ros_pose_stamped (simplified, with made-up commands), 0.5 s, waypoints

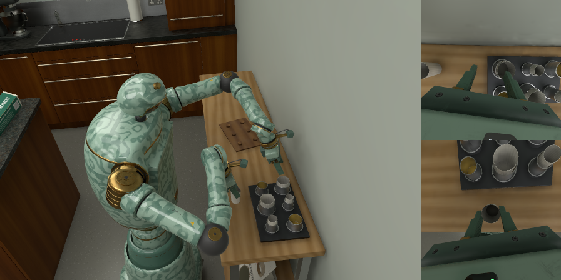R 403 -41 101, 34 13 -93, 35 -94 -1, 37. L 583 94 112, 38 -1 -93, -3 -100 0, 60. Base. Camera 453 -898 1028, -12 78 -62, 99 10 -6
right_pose: {position: {x: 0.4031, y: -0.0411, z: 0.1005}, orientation: {x: -0.967, y: -0.174, z: -0.181, w: 0.036}}
right_gripper: {position: 0.0374}
left_pose: {position: {x: 0.5826, y: 0.0942, z: 0.1121}, orientation: {x: 0.981, y: -0.015, z: 0.193, w: 0.003}}
left_gripper: {position: 0.0596}
base: {forward: 0.0000, left: 0.0000, turn_left: 0.000}

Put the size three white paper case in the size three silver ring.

right_pose: {position: {x: 0.4654, y: 0.0070, z: 0.1363}, orientation: {x: -0.967, y: -0.174, z: -0.181, w: 0.035}}
right_gripper: {position: 0.0356}
left_pose: {position: {x: 0.5613, y: 0.2203, z: 0.1137}, orientation: {x: 0.971, y: -0.063, z: 0.232, w: 0.014}}
